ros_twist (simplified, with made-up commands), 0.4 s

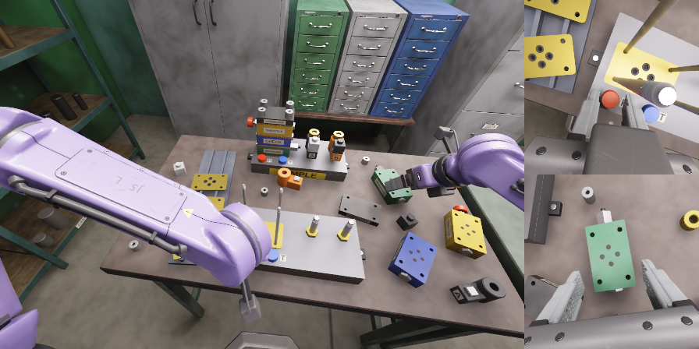R 527 -343 66, 46 10 -88, 21 -98 0, 77. L 315 62 73, 36 5 -93, 14 -99 0, 33. Base. Camera 129 6 515, 67 5 -74, 8 -100 0

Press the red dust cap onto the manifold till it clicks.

right_twist: {linear: {x: 0.000, y: 0.000, z: 0.000}, angular: {x: 0.00, y: 0.00, z: 0.00}}
right_gripper: {position: 0.077}
left_twist: {linear: {x: 0.013, y: 0.001, z: 0.010}, angular: {x: 0.03, y: -0.20, z: 0.00}}
left_gripper: {position: 0.033}
cmd_vel: {linear: {x: 0.000, y: 0.000}, angular: {z: 0.000}}
